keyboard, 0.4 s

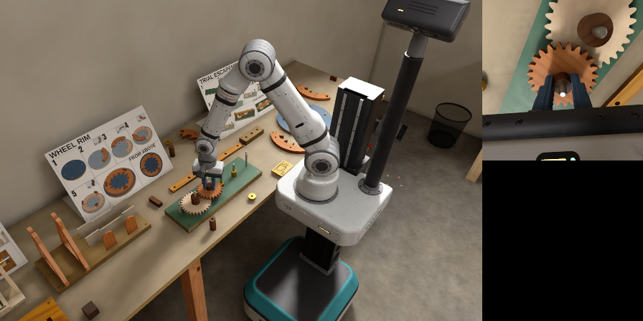R -124 1069 1026, -1 100 -1, -99 -1 15, 23. Base. Camera 1113, 0 67 74, 100 0 0

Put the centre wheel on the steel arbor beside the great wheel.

> f1 s1 x23
